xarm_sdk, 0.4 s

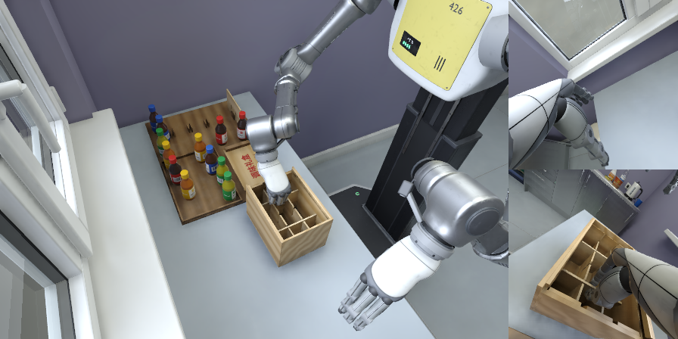R 528 11 91, 0 -2 -100, 5 100 -2, 0, tips 17 41 134, 18 58 136, 7 49 68, -12 47 60. L 566 411 332, 0 0 -100, -98 -17 0, 104, tips 9 10 133, 25 -112 135, 7 -113 135, -11 -113 131. Base. Camera 867 538 964, -28 -58 -76, -90 43 0
right.set_servo_cartesian([528.3, 11.4, 90.8, -178.9, 0.1, 177.2])
right.set_gripper_position(0)
right.move_thumb(16.9, 40.5, 133.9)
right.move_index(17.8, 57.8, 135.8)
right.move_middle(7.1, 48.8, 67.7)
right.move_ring(-11.5, 47.0, 60.2)
left.set_servo_cartesian([566.0, 411.4, 332.0, 179.9, -0.2, -80.0])
left.set_gripper_position(850)
left.move_thumb(8.8, 9.9, 133.1)
left.move_index(24.9, -112.5, 134.8)
left.move_middle(6.5, -112.6, 135.3)
left.move_ring(-11.4, -113.3, 131.3)
base.move(0.0, 0.0, 0.0)

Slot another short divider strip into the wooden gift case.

right.set_servo_cartesian([528.4, 11.3, 90.6, -178.9, 0.1, 177.2])
right.set_gripper_position(46)
right.move_thumb(15.9, 34.2, 133.4)
right.move_index(17.0, 66.2, 134.9)
right.move_middle(7.1, 49.8, 71.7)
right.move_ring(-11.5, 45.0, 65.2)
left.set_servo_cartesian([566.1, 411.3, 332.0, 180.0, -0.1, -80.0])
